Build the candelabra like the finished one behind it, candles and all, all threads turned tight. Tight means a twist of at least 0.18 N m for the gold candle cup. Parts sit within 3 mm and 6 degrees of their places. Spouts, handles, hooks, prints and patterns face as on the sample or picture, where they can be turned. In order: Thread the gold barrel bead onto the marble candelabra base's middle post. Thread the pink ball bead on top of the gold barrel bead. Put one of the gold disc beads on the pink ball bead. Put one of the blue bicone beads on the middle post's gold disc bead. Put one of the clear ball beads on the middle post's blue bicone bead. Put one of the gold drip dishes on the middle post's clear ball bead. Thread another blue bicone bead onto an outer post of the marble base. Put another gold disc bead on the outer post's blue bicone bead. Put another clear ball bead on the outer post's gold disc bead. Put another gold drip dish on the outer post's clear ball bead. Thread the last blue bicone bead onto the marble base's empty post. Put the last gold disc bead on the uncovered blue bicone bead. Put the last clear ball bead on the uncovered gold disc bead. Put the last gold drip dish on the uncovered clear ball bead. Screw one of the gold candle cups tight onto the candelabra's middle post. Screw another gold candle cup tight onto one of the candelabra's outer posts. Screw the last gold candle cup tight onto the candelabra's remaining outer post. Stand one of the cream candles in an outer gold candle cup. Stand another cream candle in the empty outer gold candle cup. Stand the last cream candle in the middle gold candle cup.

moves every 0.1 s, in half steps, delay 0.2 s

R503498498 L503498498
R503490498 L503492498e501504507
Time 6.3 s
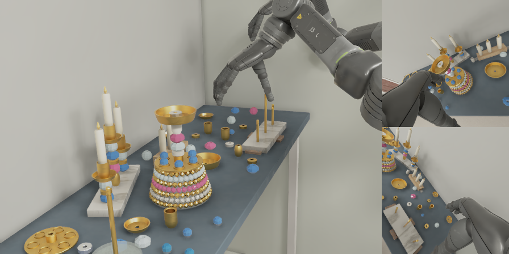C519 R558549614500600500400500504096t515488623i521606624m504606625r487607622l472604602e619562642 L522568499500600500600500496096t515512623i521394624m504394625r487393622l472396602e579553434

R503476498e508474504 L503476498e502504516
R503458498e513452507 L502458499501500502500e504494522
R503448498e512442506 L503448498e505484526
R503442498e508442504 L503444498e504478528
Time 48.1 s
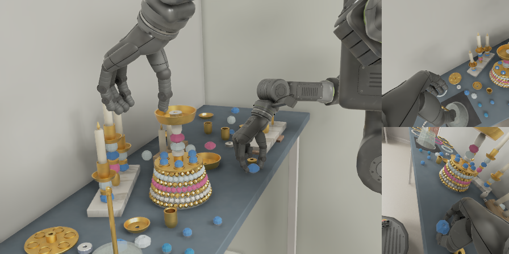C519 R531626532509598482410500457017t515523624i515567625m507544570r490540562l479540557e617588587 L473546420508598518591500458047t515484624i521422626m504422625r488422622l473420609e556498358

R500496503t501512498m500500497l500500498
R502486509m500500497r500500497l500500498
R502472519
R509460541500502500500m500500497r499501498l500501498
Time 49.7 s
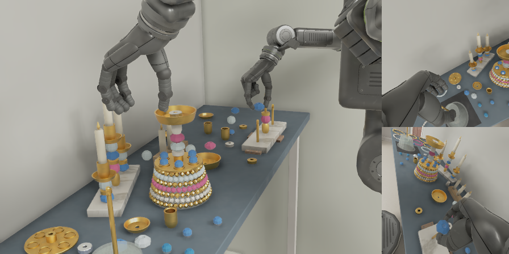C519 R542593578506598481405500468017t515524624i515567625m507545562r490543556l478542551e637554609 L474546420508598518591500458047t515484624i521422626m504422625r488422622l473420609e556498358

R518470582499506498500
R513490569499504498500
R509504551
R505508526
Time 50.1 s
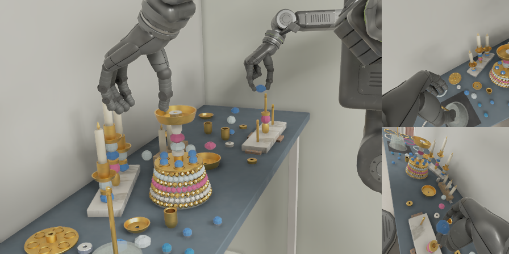C519 R546584594505598481404500473017t515524624i515567625m507545562r490543556l478542551e643538612 L474546420508598518591500458047t515484624i521422626m504422625r488422622l473420609e556498358

R500504510
hold
R498500501
hold
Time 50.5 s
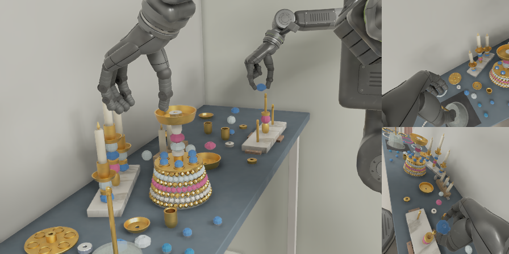C519 R547585599505598480404500473017t515524624i515567625m507545562r490543556l478542551e644536612 L474546420508598518591500458047t515484624i521422626m504422625r488422622l473420609e556498358

hold
R511502494e514502495
R521504488e523518487
R520510490e520522487
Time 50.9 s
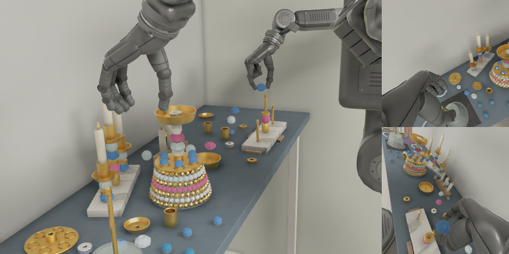C519 R548585599505598481404500474017t515524624i515567625m507545562r490543556l478542551e644536612 L474546420508598518591500458047t515484624i521422626m504422625r488422622l473420609e556498358

R508510497e512512493
R500512500
R497510500t500512497
R497506502
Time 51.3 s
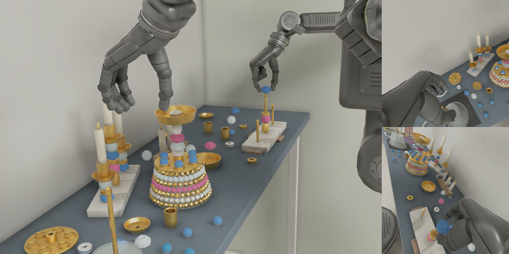C519 R551587598505598481404500474017t515524624i515567625m507545562r490543556l478542551e648539609 L474546420508598518591500458047t515484624i521422626m504422625r488422622l473420609e556498358

hold
hold
hold
R497518500
R497536500
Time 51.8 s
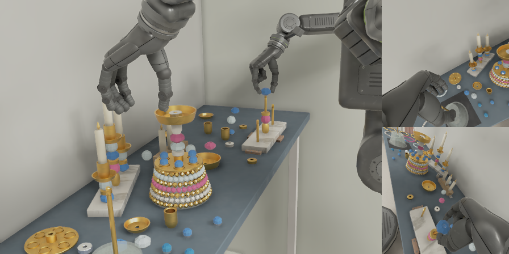C519 R551588598505598481404500474017t515524624i515567625m507545562r490543556l478542551e648539610 L474546420508598518591500458047t515484624i521422626m504422625r488422622l473420609e556498358

R498548501
R498550501
R498546501
R498540501
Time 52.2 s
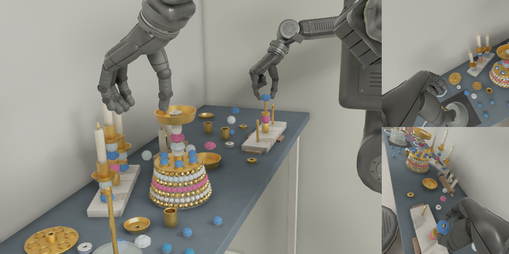C519 R551595598505598480404500474017t515524624i515567625m507545562r490543556l478542551e647541609 L474546420508598518591500458047t515484624i521422626m504422625r488422622l473420609e556498358

R498524501
hold
hold
Re500490503
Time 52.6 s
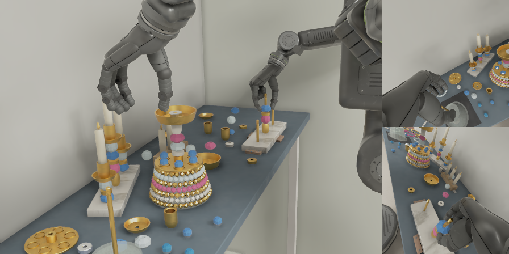C519 R551603598505598480404500474017t515524624i515567625m507545562r490543556l478542551e647545608 L474546420508598518591500458047t515484624i521422626m504422625r488422622l473420609e556498358

Re497470510
Re492450516
Re489446516
Re490452513
